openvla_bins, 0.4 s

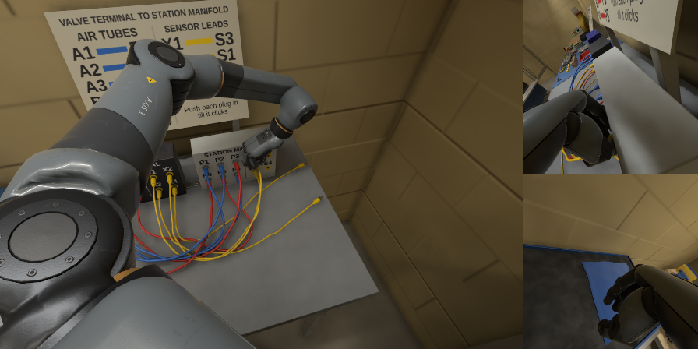R 541 294 186, -1 67 74, 83 42 -36, 23, tips 17 27 123, 25 66 124, 6 66 125, -13 40 67. L -16 -38 763, -3 59 81, 94 -26 22, 6, tips 16 -35 123, 25 -60 125, 6 -57 125, -14 -43 57. Base. Head 35 48. Camera 651, 0 -67 -74

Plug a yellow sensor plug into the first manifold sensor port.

128 128 128 128 128 128 59 128 128 128 128 128 128 128 128 128 128 128 128 128 128 128 128 128 128 62 126 149 134 130 113 131 128 112 132 128 130 134 128 128 128 128 128
